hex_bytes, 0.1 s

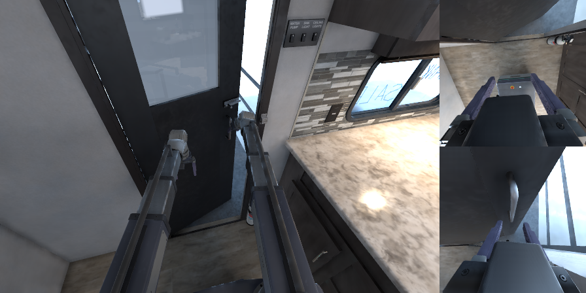R 80 651 862, -18 77 62, 96 0 29, 46. L -169 707 571, 0 100 0, 97 0 24, 80. Camera 1610, 0 67 74, 100 0 0

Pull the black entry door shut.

85A7FF84880080080074E800800800800800800000
